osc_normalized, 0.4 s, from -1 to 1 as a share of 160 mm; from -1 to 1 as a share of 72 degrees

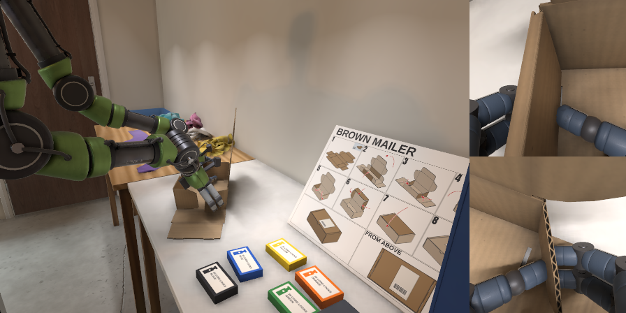R 507 -97 806, 45 -18 -87, -16 -98 12, 0, tips 0 -7 127, 12 7 130, -12 6 131. L 635 117 790, 69 -19 -69, -52 -80 -30, 4, tips 0 14 125, 12 -8 131, -12 -4 130. Base. Camera 139 -773 1222, 51 80 -32, 84 -54 -1

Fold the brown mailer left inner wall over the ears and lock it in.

[0.000, 0.000, 0.000, 0.000, 0.000, 0.000, 1.00, 0.000, 0.000, 0.000, 0.000, 0.000, 0.000, 0.000, 0.000, 0.000, -0.003, 0.003, -0.001, -0.080, 0.054, 0.004, 1.00, 0.000, -0.003, 0.004, 0.000, 0.021, -0.007, 0.000, 0.022, -0.020, 0.000, 0.000, 0.000]
